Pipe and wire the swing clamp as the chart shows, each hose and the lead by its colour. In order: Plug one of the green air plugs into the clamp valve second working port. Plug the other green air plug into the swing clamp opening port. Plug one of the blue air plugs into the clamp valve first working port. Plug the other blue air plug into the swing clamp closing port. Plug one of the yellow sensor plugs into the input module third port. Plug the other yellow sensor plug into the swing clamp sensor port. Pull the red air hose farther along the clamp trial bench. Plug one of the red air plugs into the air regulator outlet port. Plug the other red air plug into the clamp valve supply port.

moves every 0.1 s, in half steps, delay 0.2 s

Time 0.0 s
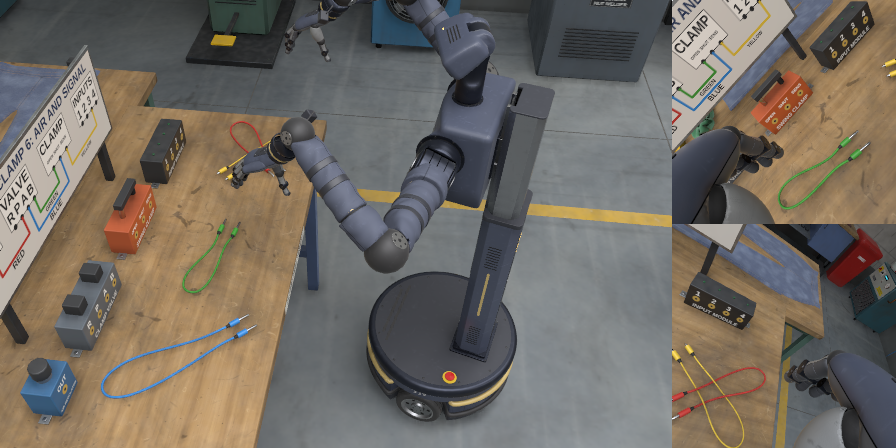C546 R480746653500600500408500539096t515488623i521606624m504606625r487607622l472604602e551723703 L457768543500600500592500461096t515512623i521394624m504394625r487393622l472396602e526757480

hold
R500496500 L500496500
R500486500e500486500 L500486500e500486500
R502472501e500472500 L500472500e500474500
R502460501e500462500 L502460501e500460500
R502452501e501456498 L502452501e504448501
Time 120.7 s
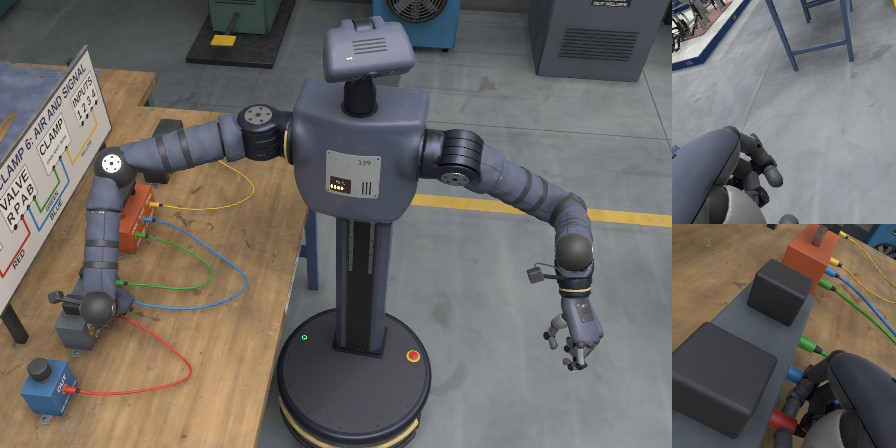C546 R360834493476597503512500599001t518535605i519557607m507544569r490540562l479540555e378741528 L613788435478597490460501592014t517474606i517432608m506456574r490460566l478461559e637779531

R493498500
R487498501i504484490m500500497r500501497l500501498
R482500502
R476500500
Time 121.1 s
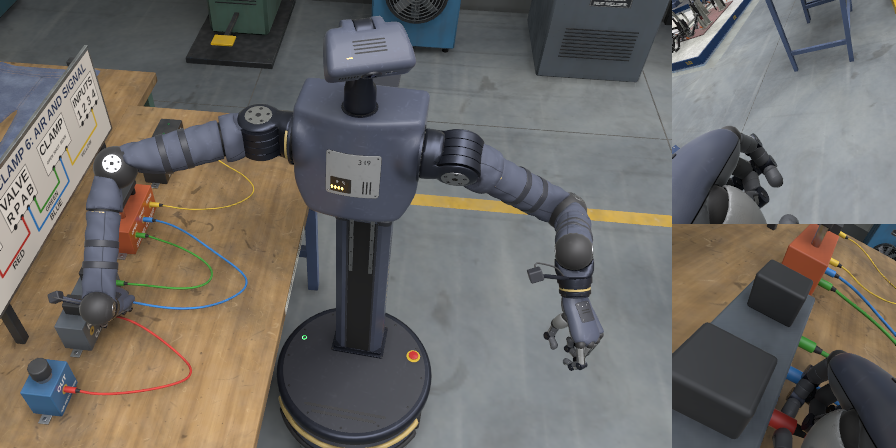C546 R359834493477597503512500599001t517535605i518557608m507544566r490540558l479540553e378741528 L613788435478597490460501592014t517474606i517432608m506456574r490460566l478461559e637779531

R471500499i504483489m500501498r499501499l500501499
R468500499
R471502499
Rr500502499
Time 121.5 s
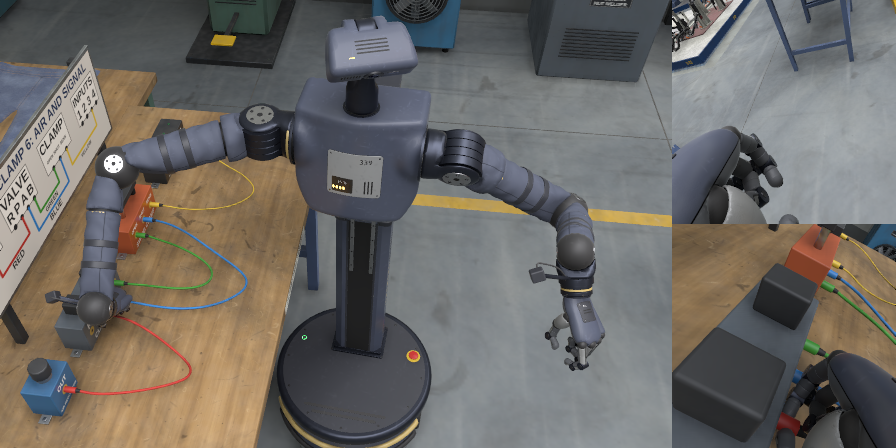C546 R358834493476597503512500599000t515536605i518558608m507544564r490541557l478541552e378742527 L613788435478597490460500592014t517474606i517432608m506456574r490460566l478461559e637779531

hold
hold
R486502499
R494502501
R502502501
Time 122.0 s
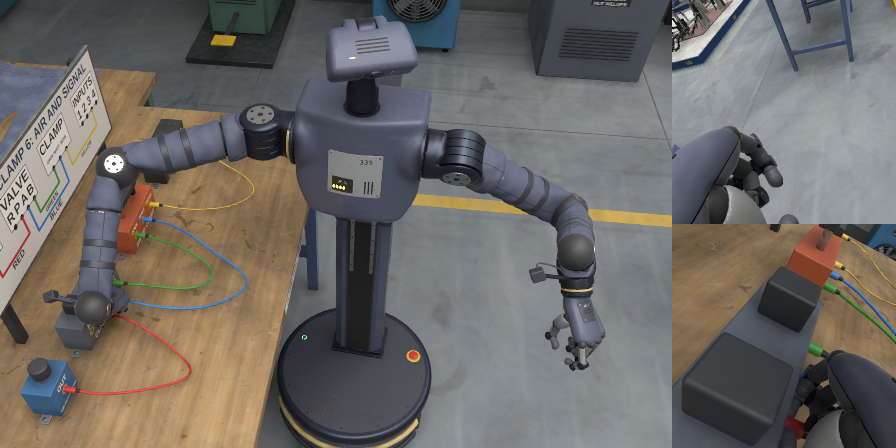C546 R357834493476597503512500599000t515536604i518558608m507545563r490543556l478542551e378742527 L613788435478597490460500592014t517474606i517432608m506456574r490460566l478461559e637779531

R506502502
R504502501
R504500501
hold
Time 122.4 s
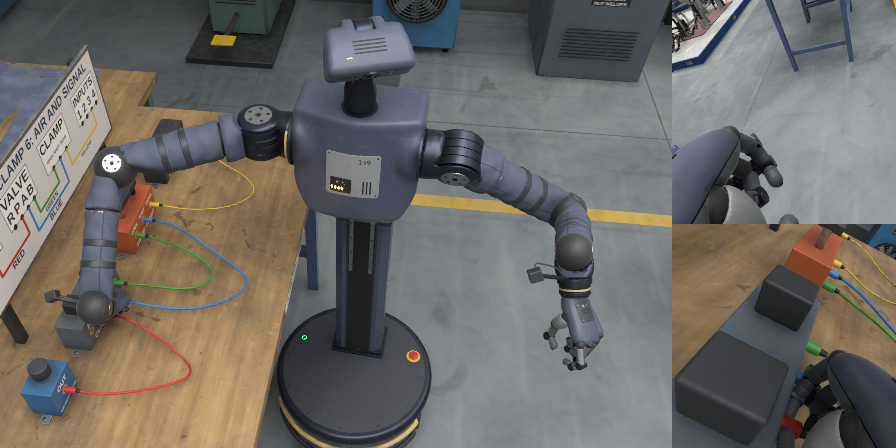C546 R358834494476597503512500599001t517536605i518557608m507545563r490543556l478542551e378741528 L612788435478597490460501592014t517474606i517432608m506456574r490460566l478461559e637779530

hold
R503500500t502512494i503487492
Rt501504498i501495498
R500502500t500499500i500501500
Rt500498501i500502500
R500500500t500496500i500502499
R500496500t500495500i499503499
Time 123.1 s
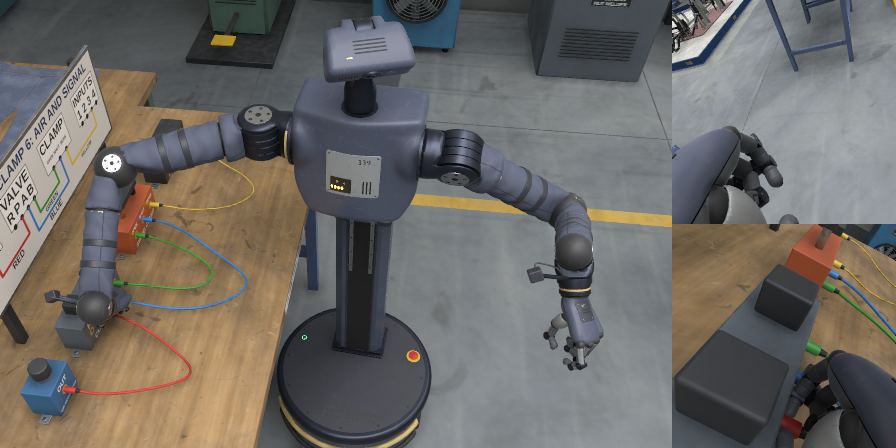C546 R358834493476597503512500599003t517534605i518560608m507545563r490543556l478542551e378741528 L613788435478597490460501592014t517474606i517432608m506456574r490460566l478461559e637779531

R504482501t500492500i499509499m500499505r500498504l501498502
R513466499500498500500t500495501i499508500m500498507r500499503l500499503
R531450495500496500500i499505500m500499509r500498507l501498506
R551438495500494500500r500500504l500499505
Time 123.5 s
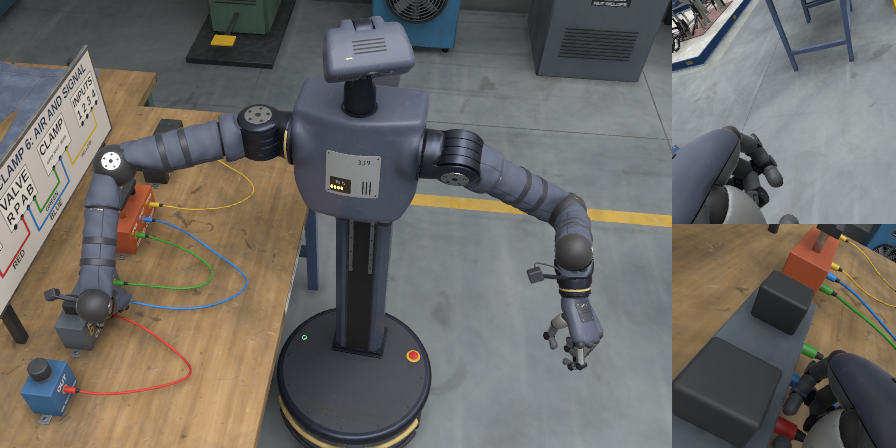C546 R359830493476597503512500599014t517527605i517567607m507543567r490542559l479540553e377740530 L612788435478597490460501592014t517474606i517432608m506456574r490460566l478461559e637779531

R573428491502490501500m500501504r500499503l500500503
R589422490502488501500r500500502l500500502
R597420489500486500500m500500502r500500502l500500502e502472497
R597422489500486500500r500500502
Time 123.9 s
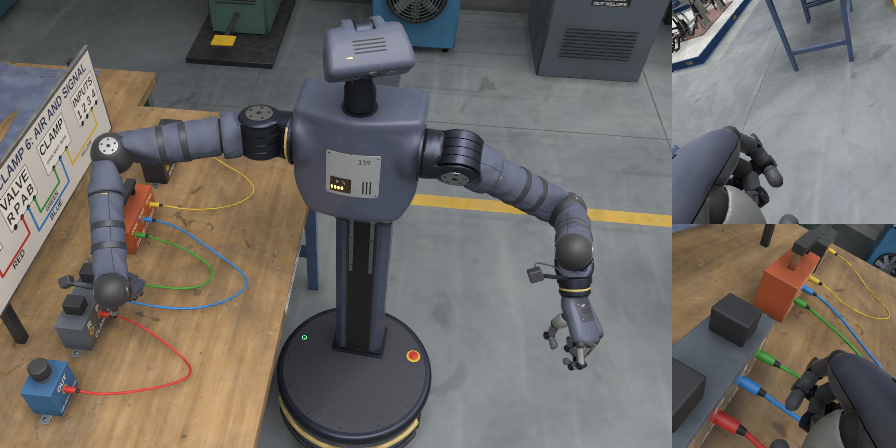C546 R377812491476597500503500600015t517526606i517568608m507544573r490541563l478540558e376735534 L613788435478597490460501592014t517474606i517432608m506456574r490460566l478461559e637779531

R590426488501488498500r500500502
R581432490503488500500
R562448493503492500500r500499501
R542466496501494498500
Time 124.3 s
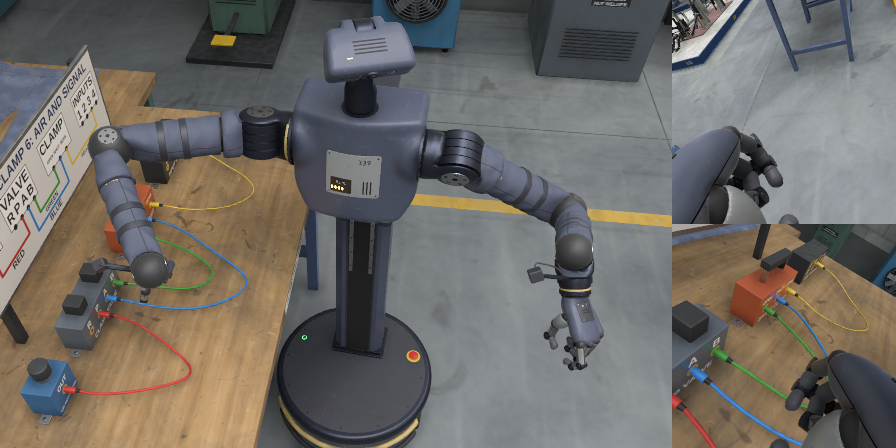C546 R394798489475597498494500600015t517526606i517568608m507543574r490541565l478539559e377729530 L613788435478597490460501592014t517474606i517432608m506456574r490460566l478461559e637779530

R521484498
hold
R500500500
hold
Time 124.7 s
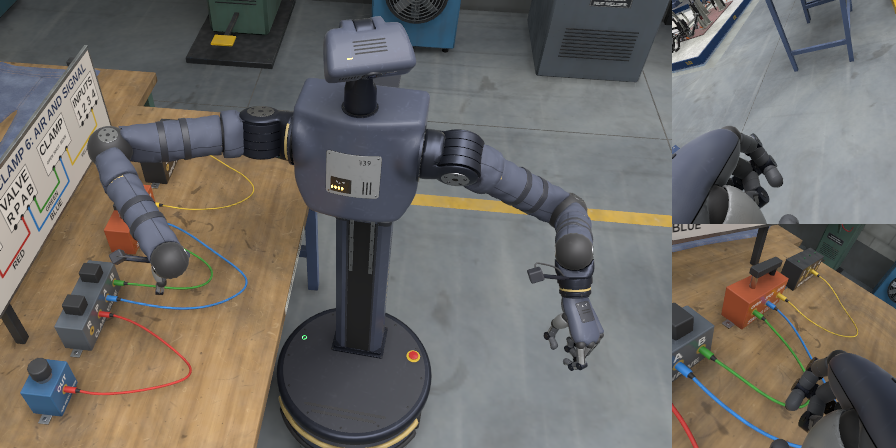C546 R400793489476597498491500600015t517526606i517568608m507543574r490540566l478539559e378728528 L613788435478597490460501592014t517474606i517432608m506456574r490460566l478461559e637779530

hold
hold
hold
hold
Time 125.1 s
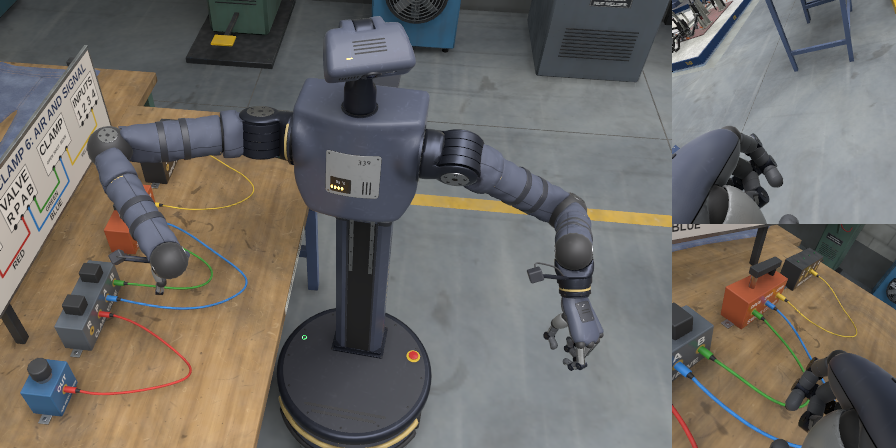C546 R400793489476597498491500600015t517526606i517568608m507543574r490540566l478540559e378728528 L613788435478597490460501592014t517474606i517432608m506456574r490460566l478461559e637779530

hold
hold
hold
hold
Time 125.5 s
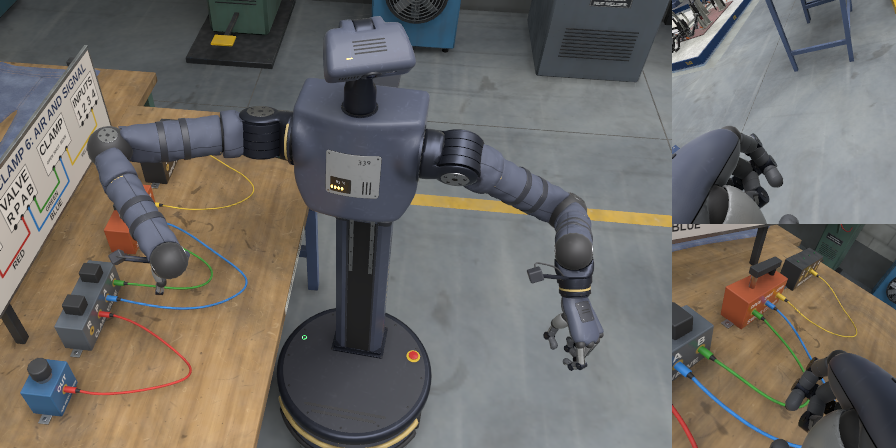C546 R400793489476597498491500600015t517526606i517568608m507543574r490540566l478540559e378728528 L613788435478597490460501592014t517474606i517432608m506456574r490460566l478461559e637779531

done
